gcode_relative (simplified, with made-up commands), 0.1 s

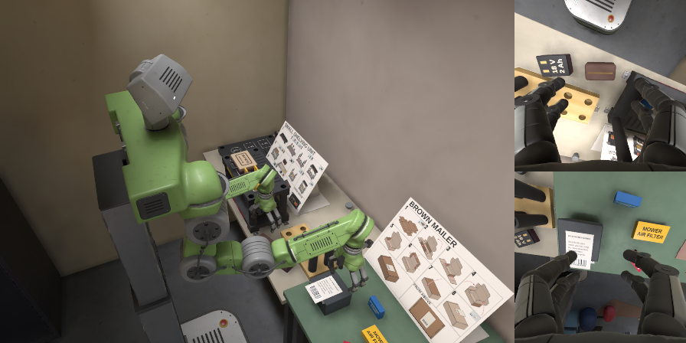R 489 -307 1004, -1 1 -100, 16 -99 -1, 67, tips 19 -41 146, 18 41 146, -18 41 146, -18 -41 146. L 403 142 891, -1 0 -100, -33 94 0, 103, tips 19 60 147, 18 -60 147, -18 -60 146, -18 59 147. Base. Camera -44 -844 2022, 30 72 -62, 91 -41 -3

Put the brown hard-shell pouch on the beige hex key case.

T1 G91 G1 X0.0 Y0.0 Z0.0 A0.0 B0.0 C0.0 S67.1
T2 G91 G1 X0.0 Y0.0 Z-22.6 A0.0 B0.0 C0.0 S103.3
